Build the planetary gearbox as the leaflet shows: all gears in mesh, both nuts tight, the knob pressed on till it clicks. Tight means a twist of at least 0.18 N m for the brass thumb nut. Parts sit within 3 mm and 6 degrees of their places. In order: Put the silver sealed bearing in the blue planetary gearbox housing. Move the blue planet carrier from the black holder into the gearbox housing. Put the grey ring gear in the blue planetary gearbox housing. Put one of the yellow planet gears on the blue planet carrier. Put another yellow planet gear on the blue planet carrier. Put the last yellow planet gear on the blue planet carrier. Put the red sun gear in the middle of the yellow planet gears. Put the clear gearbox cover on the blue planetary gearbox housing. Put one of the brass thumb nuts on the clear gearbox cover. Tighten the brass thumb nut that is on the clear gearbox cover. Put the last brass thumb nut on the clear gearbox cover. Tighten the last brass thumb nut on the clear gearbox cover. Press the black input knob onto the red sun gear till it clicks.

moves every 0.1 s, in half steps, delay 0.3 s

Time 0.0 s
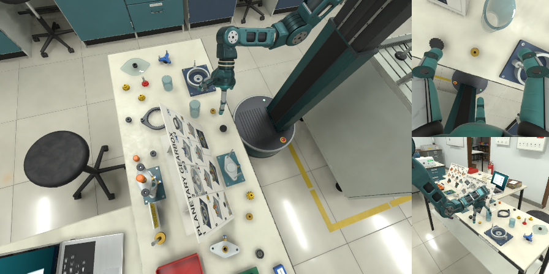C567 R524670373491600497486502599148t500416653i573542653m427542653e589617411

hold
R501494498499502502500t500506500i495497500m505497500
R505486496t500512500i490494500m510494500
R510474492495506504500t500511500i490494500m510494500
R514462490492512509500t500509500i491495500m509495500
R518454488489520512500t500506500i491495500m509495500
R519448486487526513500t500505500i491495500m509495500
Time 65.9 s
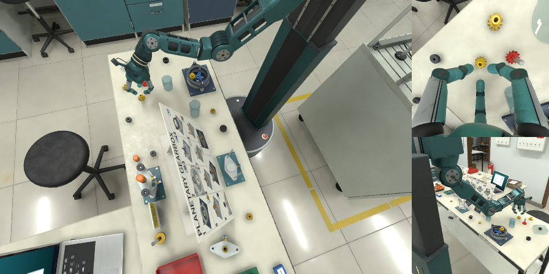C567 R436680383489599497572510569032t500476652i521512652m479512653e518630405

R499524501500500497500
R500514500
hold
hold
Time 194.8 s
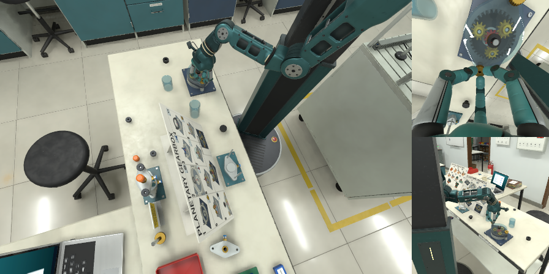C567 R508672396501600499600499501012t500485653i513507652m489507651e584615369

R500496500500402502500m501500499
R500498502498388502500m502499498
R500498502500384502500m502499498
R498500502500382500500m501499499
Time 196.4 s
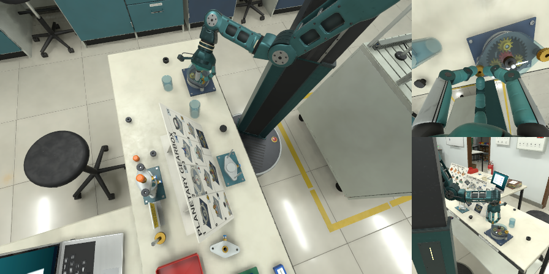C567 R507672396501600500565500576014t500485653i513507652m486508652e576612376

R498508498502596502500m500500501
R496508498502558504500
hold
Ri500500499
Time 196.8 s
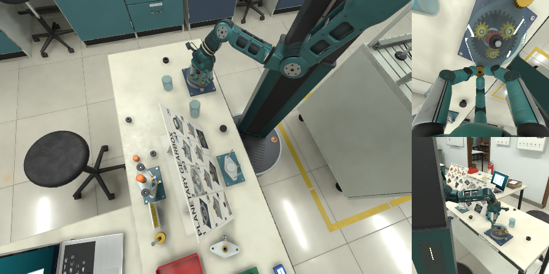C567 R507672396501600499600499506014t500484653i513508653m487508652e584615369

Rt500501499
R496506500
R496498500
R498492500500488500500
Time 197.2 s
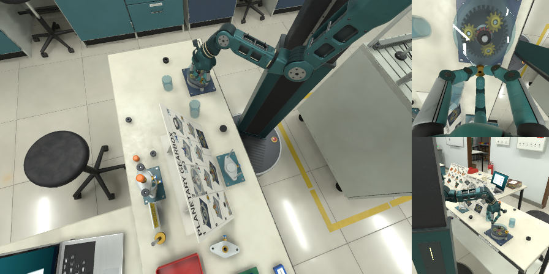C567 R507672396500600499599500490014t500485653i514508653m487508652e585616368

R498492500500448500500t500499500m500500501
R500496500500410500500t500499501
R500498502500390502500m500500499
R500498502500386502500m500500499
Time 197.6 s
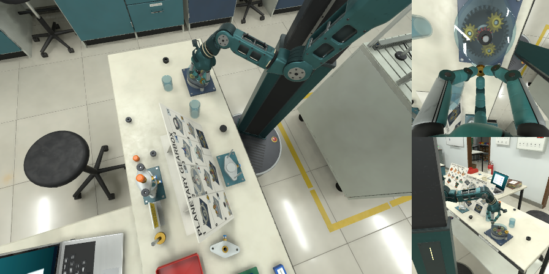C567 R507671396500600500600499497014t500486652i514508652m487508653e584615369

R498498502500384500500
R498500500498384500500
R498500500498384500500
R498502500498394500500
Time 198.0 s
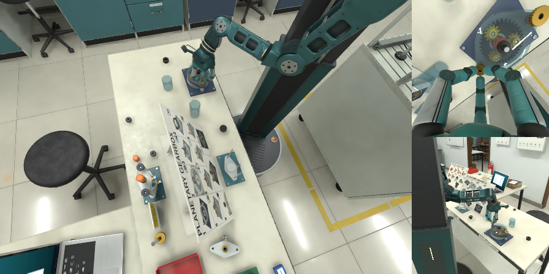C567 R507671396500600500573500568014t500485653i514508652m487508652e576612376

R500508500500434498500
R500516500500486498500
R500514500500548500500
R500512500500594500500
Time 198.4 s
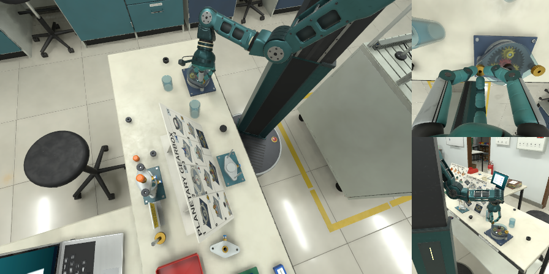C567 R507671396500600499505501600014t500485653i514508652m487508652e565607382

R500512498500614500500
R500512498500618500500
R500512498500620500500m498501503
R498510498500618500500
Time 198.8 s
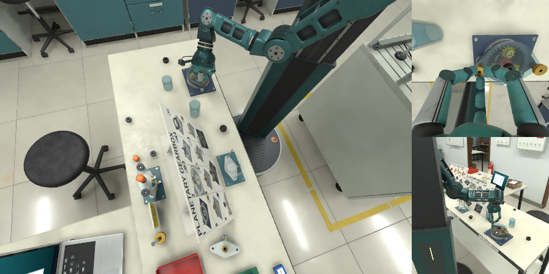C567 R507672396500600500542500591013t500484653i514508652m488507651e572611378

R498510498502614500500m497502503
R498510498502606502500m497502503
R496502498502572504500
R496494498502526504500m496502503
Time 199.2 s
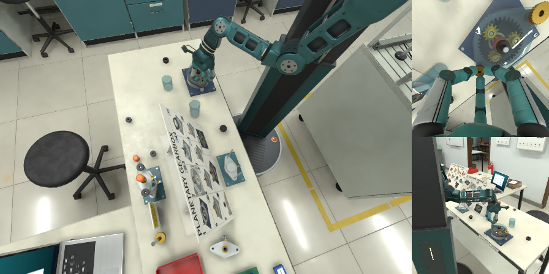C567 R508672396502600499595499530013t500484653i514508652m488507651e582615371

R496494498500468502500
R500496500500420500500
R500498502500394502500m501500499
R500498502500386502500
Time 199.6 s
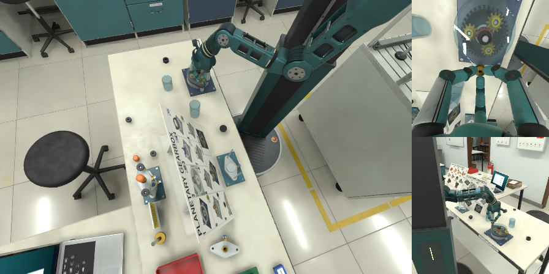C567 R507671396500600499600500494015t500484653i514508652m486508654e585615369

R498498502500384502500
R496498502500384502500
R498500502498384500500
R498500500498386500500
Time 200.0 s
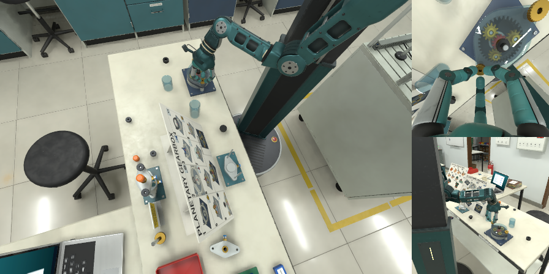C567 R507671396500600500577500563015t500485653i514508652m486508653e577613376

R500506500500422500500
R500516500
R502516500500530498500
R500514500500582498500m500500501
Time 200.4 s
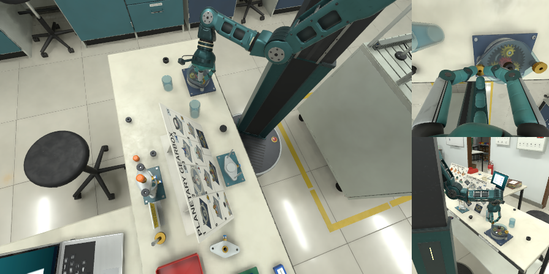C567 R507671396499600499508501600015t500485653i514508652m486508653e565607382

R498512498500610498500
R498512498500618500500m498501502
R498512498502620502500
R498512498502620502500
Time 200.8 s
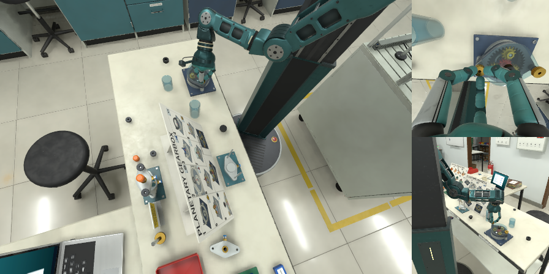C567 R507672396501600500537500593013t500484653i514508652m488507651e571610379

R498512498502616502500
R498512498500610502500m498501503
R496510498500582502500
R494510500502542502500m497502503
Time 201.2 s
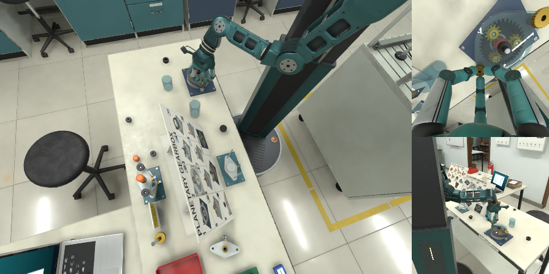C567 R508672396501600499594499535013t500485653i514508652m488507651e582615371

hold
hold
R498510500m496502503
R498502500
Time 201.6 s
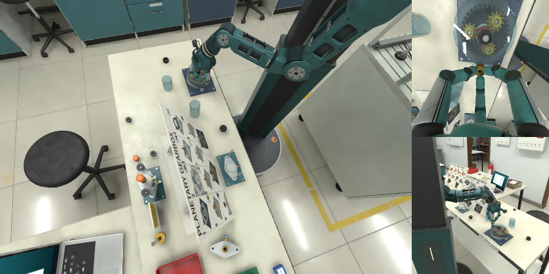C567 R507672396501600499599499490013t500485653i514508652m488507652e585615369

R498494500502494500500m495503504
R498494500500458500500m495503503
R500496500500416502500
R500498502500392502500m502499499
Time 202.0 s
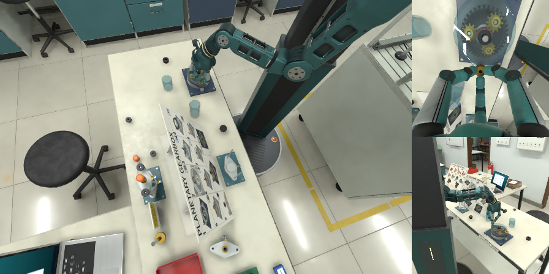C567 R507671396501600500600499491014t500485653i514508652m487508653e585616369

R500498502500386502500m503498498
R498498502498384502500
R498500502498384500500
R498500502500384500500m501500499
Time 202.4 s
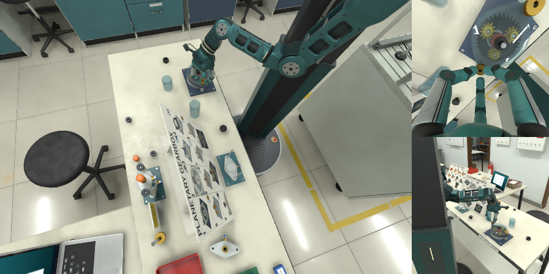C567 R507671396501600500583499556015t500485653i514508652m485509654e579614374

R498500500500388500500
R500508500498426500500
R500516500498474500500
R500514502500536498500
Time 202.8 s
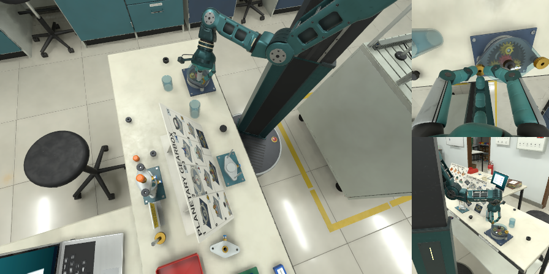C567 R507671396500600500515500599014t500485653i514508652m487508653e567608381

R500512500502586498500
R500512498500612500500m498501502
R500510498500618500500
R500510498500620500500m497502503
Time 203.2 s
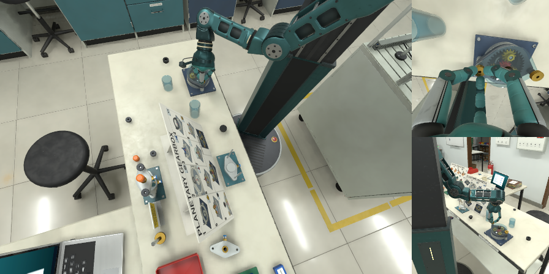C567 R507672396501600500529500596013t500484653i514508652m489507651e568608380

R498510498502620500500
R498510498502616502500
R498510498502610502500m496502504
R496504498500578502500m495503504
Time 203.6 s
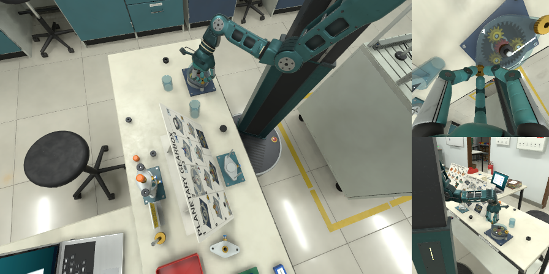C567 R507672396502600499590499543013t500485653i514508652m488507651e580614373

R496496498
R496494498502480502500
R498496500502430502500m495503502
R500496502500398502500m501500499
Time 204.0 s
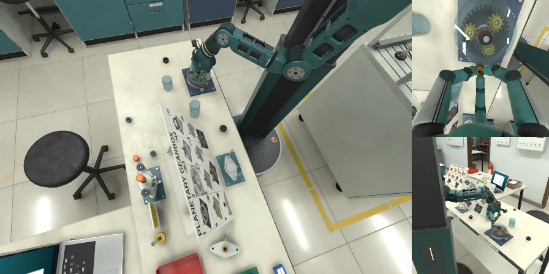C567 R507672396501600499600499491013t500485653i514508652m488507653e584615369

R500496502500386502500m502499498
R498498502500384502500m503498498
R498500502498384502500
R498500502498384500500
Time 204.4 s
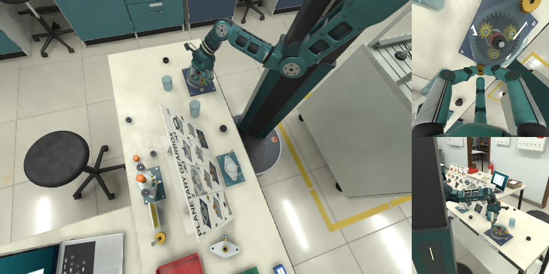C567 R507671396501600500586499551016t500485653i514508652m485509654e580614373

R498500500500384500500
R498504500500412500500
R500514498498458498500
R502516500500518498500
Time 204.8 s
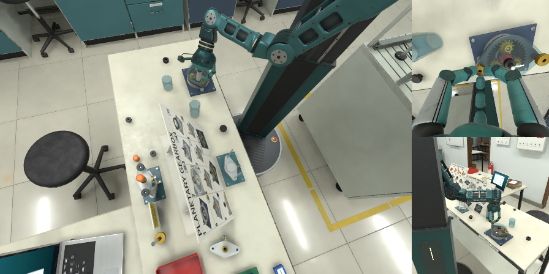C567 R507671396500600500520500598014t500485653i514508652m487508653e568608381

R500514500502574500500
R500512498500608500500
R498512498500618500500m498501502
R498512498500618500500
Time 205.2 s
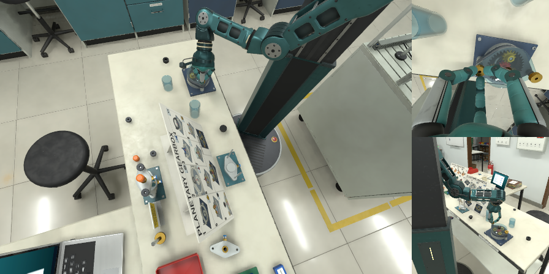C567 R507672396500600500523500597013t500484653i514508652m488507651e568608381

R498510498500620500500
R498510498500618502500m497501503
R498510498502612502500
R496510498502590502500m497502503
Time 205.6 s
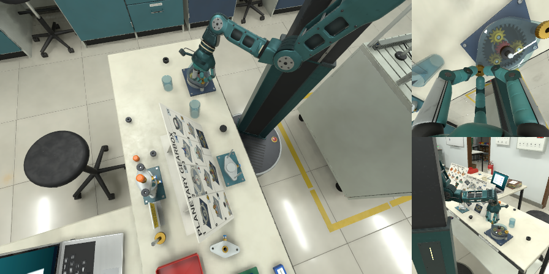C567 R507672396502600499587499549013t500485653i514508652m488507651e579614374

R496510498502550504500
hold
Rm495503504
hold
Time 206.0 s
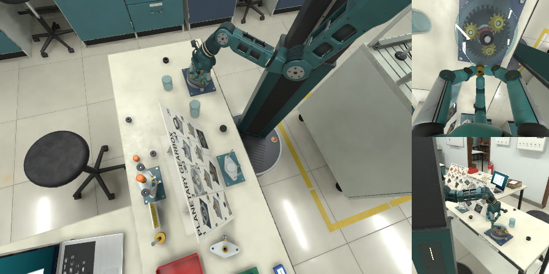C567 R508672396501600499600499491013t500485653i514508652m489507651e585615369

R496506500m494503504
R496498500
R498494500500482500500
R498496498500440500500m494503503
R500498500500406500500m500500499
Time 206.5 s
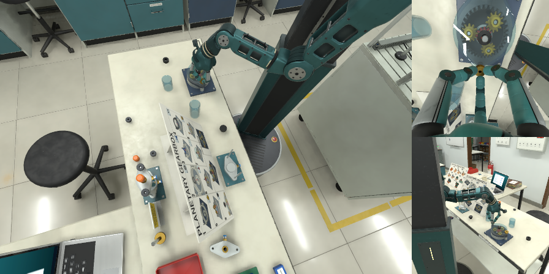C567 R507672396500600499599500490013t500485653i514508652m488507652e585616368

R500498502500388502500m503498498
R500498502500384502500
R498498502500384502500m502499499
R496500502498384500500
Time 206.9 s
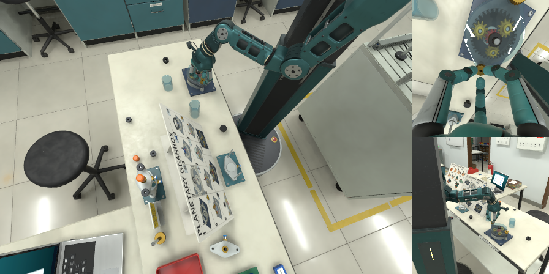C567 R507671396501600500593499536016t500485653i514508652m484509654e581614373

R498500502498384500500
R498502500498400500500
R500510498500444500500
R500516500500500498500
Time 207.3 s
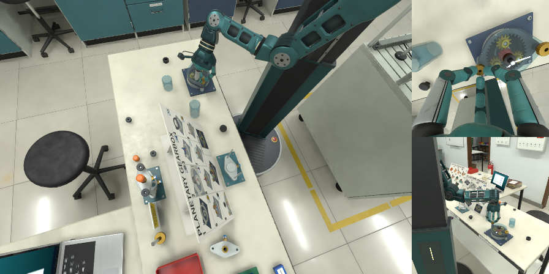C567 R507671396500600500536500593015t500485653i514508652m486508653e569609380

R502512500500558498500
R502510500500598500500m501500500
R500510498500616500500
R500510498500620500500
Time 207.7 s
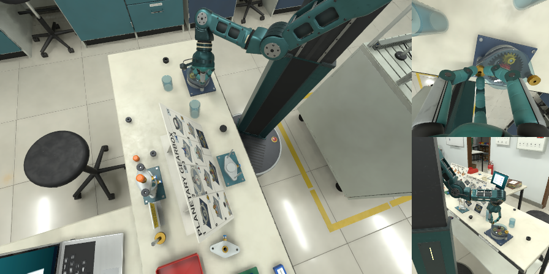C567 R507672396500600499510500600014t500484653i514508652m487508652e567607381

R500510498502620500500
R500510498502618500500
R498508498500614500500m500500501
R498506498500600502500
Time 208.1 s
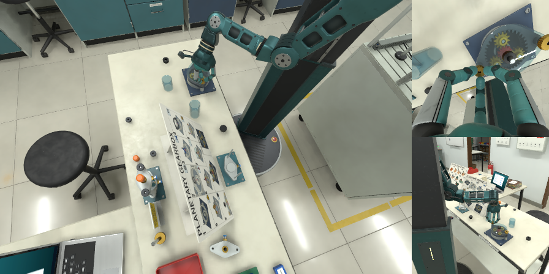C567 R507672396501600499578500562014t500484653i514508652m487508652e579613374

R496498498502562502500
R496492498502514502500
R498492498502458502500
R500494500500414502500
